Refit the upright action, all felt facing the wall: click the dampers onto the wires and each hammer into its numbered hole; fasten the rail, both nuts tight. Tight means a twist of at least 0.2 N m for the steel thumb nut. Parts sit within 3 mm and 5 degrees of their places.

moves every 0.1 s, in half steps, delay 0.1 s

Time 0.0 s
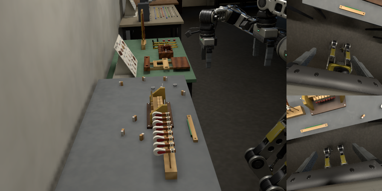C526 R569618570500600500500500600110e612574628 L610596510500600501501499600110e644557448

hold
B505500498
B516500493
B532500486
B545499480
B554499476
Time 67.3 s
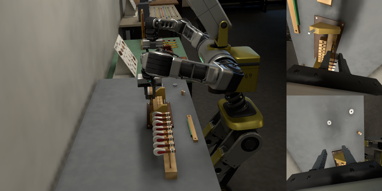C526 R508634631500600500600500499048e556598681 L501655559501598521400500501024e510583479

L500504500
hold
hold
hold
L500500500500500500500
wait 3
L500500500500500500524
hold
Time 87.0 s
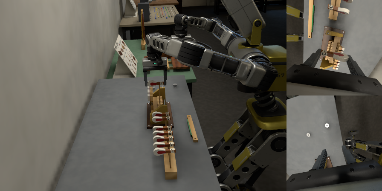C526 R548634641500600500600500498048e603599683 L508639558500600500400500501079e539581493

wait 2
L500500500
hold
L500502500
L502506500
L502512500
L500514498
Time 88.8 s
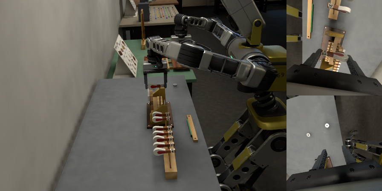C526 R548634641500600500600500498048e603599683 L508640558500600500400500501079e539581493

L500500500
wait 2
L500504500
L500508500
L500512500
L500514500
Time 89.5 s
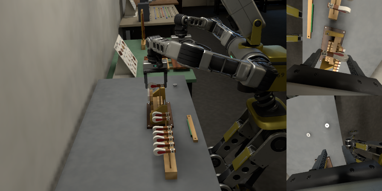C526 R548634641500600500600500498048e603599683 L509641558500600500400500501079e539582493

L500510500
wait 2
L500504500
L500500500
L500494500
L500488500
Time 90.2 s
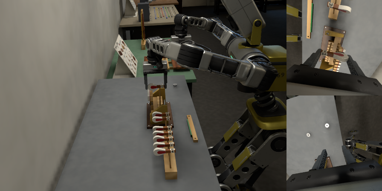C526 R548634641500600500600500498048e603599683 L508641558500600500400500501079e539582493

L500488500
hold
hold
hold
L498504500
L498510500
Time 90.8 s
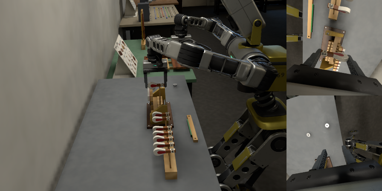C526 R548634641500600500600500498048e603599683 L508640558500600500400500501079e539582493

L498514500
L500514500
hold
L500508500
L500508500500500500500
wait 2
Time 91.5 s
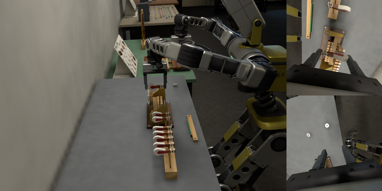C526 R549634641500600500600500498048e603599683 L508642558500600500400500501079e538582493

L500504500
L500500500
L500494500
L500488500
L500488500
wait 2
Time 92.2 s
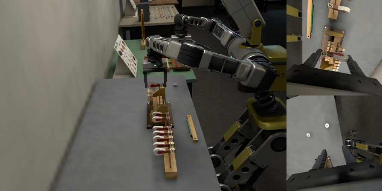C526 R548634641500600500600500498048e603599683 L508640558500600500400500501079e539582493

hold
L502504500
L504508500
L504508498
L502506500
L500508500
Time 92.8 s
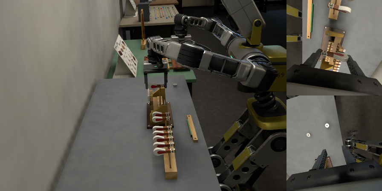C526 R548634641500600500600500498048e603599683 L509641558500600500400500501079e539582492

L500510500
L500508500
hold
hold
hold
L502508500
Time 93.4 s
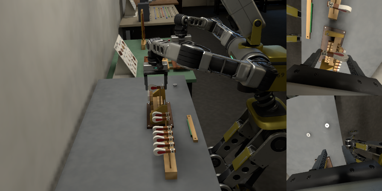C526 R548634641500600500600500498048e603599683 L509643558500600500400500501079e538583492

L502516500e500500502
L502522500
L502524500
L502522500
L502520500
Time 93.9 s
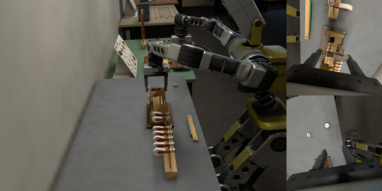C526 R549634641500600500600500498048e603599683 L509645558499600500400499501079e538583492

L502512500
L502506500
L502504500
hold
hold
hold
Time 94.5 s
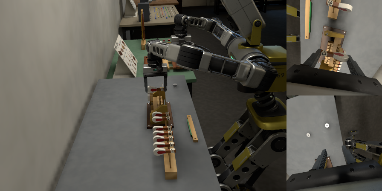C526 R548634641500600500600500498048e603600683 L508645558500600500400500501079e538583493

L500500500500500500500
hold
hold
hold
L500500500500500500521
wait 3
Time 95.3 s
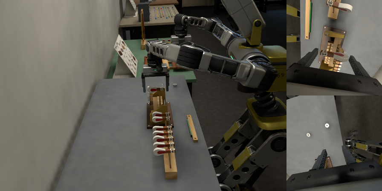C526 R548634641500600500600500498048e603599683 L508645558500600500400500501100e538583493

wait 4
L502500500
L502500500498500502500
hold
L500500500500500500500
hold
L500498500
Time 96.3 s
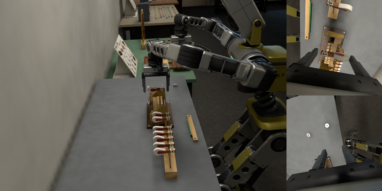C526 R548634641500600500600500498048e603599683 L508645557500600500400500501100e538583493

L502486500
L502470500
L502460500
L502456496
L501466478
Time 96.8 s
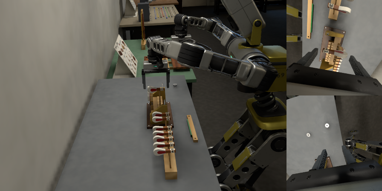C526 R548634641500600500600500498048e603599683 L509639557500600500400500501100e540580492

L502482454
L502496422500500498500
L503504394
L504512378500500498500e531508396
L504516374e539512398
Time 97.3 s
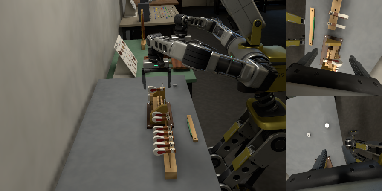C526 R548634641500600500600500498048e603599683 L510636538500600500400500501100e545580472

L504520372500500498500e545520402
L506520372500500496500
L506522372
L504524372498500498500
L504526376498500498500
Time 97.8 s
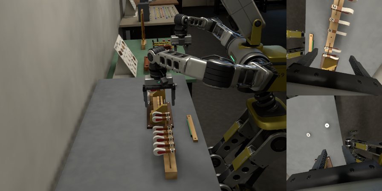C526 R548634641500600500600500498048e603599683 L511641503502600501400502501100e559588447

L504528382
L504532404498500498500e542524462
L503538430e531518475
L500544462e517516485
L501552484
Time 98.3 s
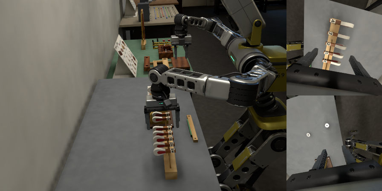C526 R548634641500600500600500498048e603599683 L512650477503600500400503501100e570595437

L500552496
L500546500
L500528502
hold
L500500500
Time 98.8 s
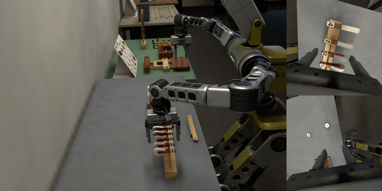C526 R548634641500600500600500498048e603600683 L512661476503600499400503501100e569598437

hold
L500500500500500500467
hold
hold
hold
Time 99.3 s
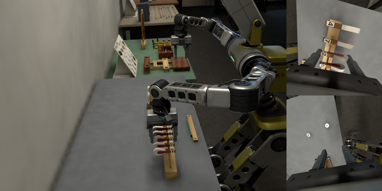C526 R548634641500600500600500498048e603600683 L512661476503600499400503501079e569598436

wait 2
L500478500
L500454500
L500432500
L500418500
L500410502e500468508
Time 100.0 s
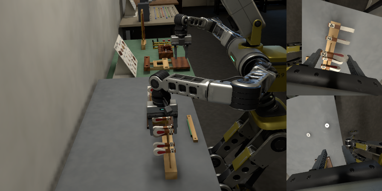C526 R548634641500600500600500498048e603600683 L512647476503600500400503501079e570594437

L500408506e497464512
L499412524e487464519
L496422548e477462527
L496436578500500500500e464460542
L495448602e456458554
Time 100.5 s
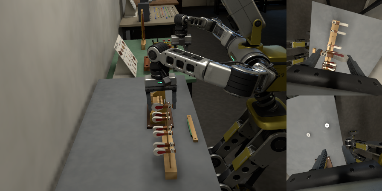C526 R548634641500600500600500498048e603599683 L512625486503600500400503501079e565584443

L496458618500500502500e453458564
L496464624e453460572
L496468624502500502500e454462580
L494470626e458466586
L494474626502500502500e460470594
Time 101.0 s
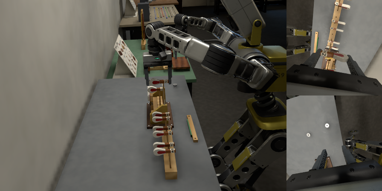C526 R548634641500600500600500498048e603599683 L510615520502600500400502501079e553573464

L494478626e467476600
L496480624500500502500e473480605
L496484622e479488607
L497490608e486492597
L496498588502500504500
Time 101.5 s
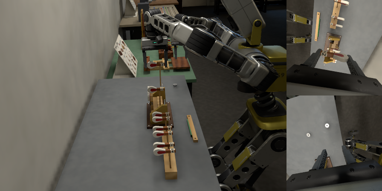C526 R548634641500600500600500498048e603599683 L509610553501600499400501501079e546568493

L497512556
L497532530
L499558512500500500500
L500578502
L500590498
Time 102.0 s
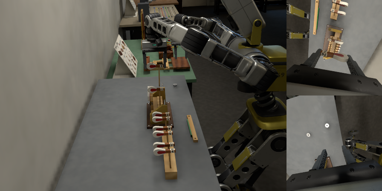C526 R548634641500600500600500498048e603599683 L509622561500600500400500501079e543573498

L498594498
L498582500
L500562500
L502532500
L502510500
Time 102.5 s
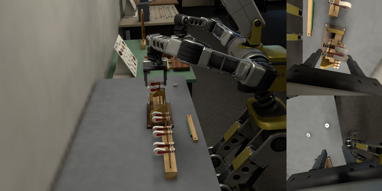C526 R548634641500600500600500498048e603599683 L509641561500600500400500501079e539581496

hold
hold
L498502498
L500504498
L500504498
L500504500
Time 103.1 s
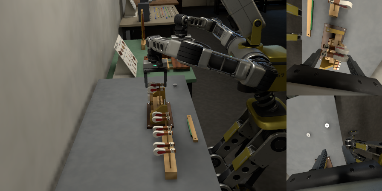C526 R548634641500600500600500498048e603599683 L509641561500600500400500501079e539581496

L500508500
L500510500
hold
L500502500
hold
